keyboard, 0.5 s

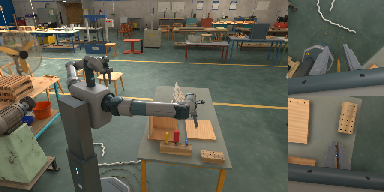R 418 934 1362, 26 96 -4, -15 0 -99, 6. L -400 803 1975, 0 100 0, 81 0 59, 42. Base. Camera 1220, -1 44 90, 100 1 0

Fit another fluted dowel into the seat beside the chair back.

R> a69 r42 w81 x6
